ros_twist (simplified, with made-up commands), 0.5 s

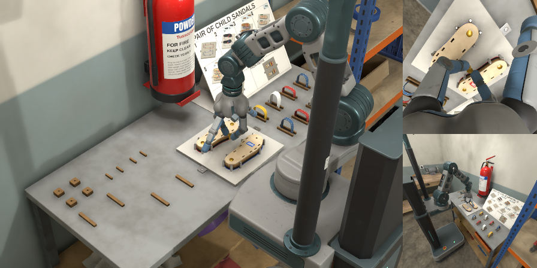R 387 -106 89, 0 1 -100, 100 0 0, 10, tips 0 -14 157, 116 0 145, 0 15 157, -119 0 143. Base. Camera -504 1022 1263, 52 -58 -63, -74 -67 0

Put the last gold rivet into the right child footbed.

twist: {linear: {x: -0.068, y: -0.161, z: -0.031}, angular: {x: 0.00, y: 0.00, z: 0.00}}
gripper: {position: 0.000}
thumb: {thumb_x: 0.000, thumb_y: 0.000, thumb_z: 0.000}
index: {index_x: 0.000, index_y: 0.000, index_z: 0.000}
middle: {middle_x: 0.000, middle_y: 0.000, middle_z: 0.000}
ring: {ring_x: 0.000, ring_y: 0.000, ring_z: 0.000}
cmd_vel: {linear: {x: 0.000, y: 0.000}, angular: {z: 0.000}}
